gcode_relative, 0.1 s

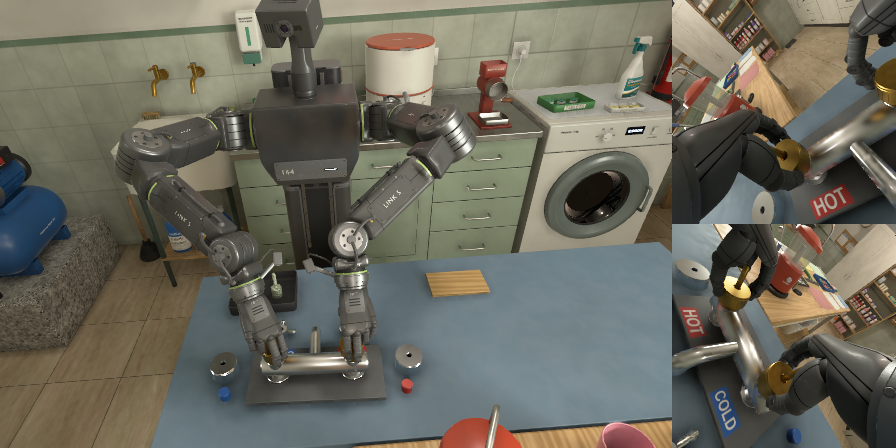R 617 -74 94, -1 -1 -100, 89 46 -1, 38, tips 11 14 104, 20 64 106, 5 64 106, -8 34 51, -17 33 46. L 620 75 95, -1 0 -100, -100 -7 1, 38, tips 14 -13 104, 20 -63 105, 5 -64 105, -8 -33 51, -18 -33 46. Base. Camera 1136 67 735, -82 -1 -57, 3 100 -6

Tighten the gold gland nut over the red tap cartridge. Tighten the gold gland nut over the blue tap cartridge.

T1 G91 G1 X0.0 Y0.0 Z0.0 A0.2 B0.0 C-10.5 S23.3
T1 M100 (ring) 0.1 -0.1 -1.1
T2 G91 G1 X-0.7 Y0.3 Z-0.5 A-0.1 B0.3 C-10.5 S22.6
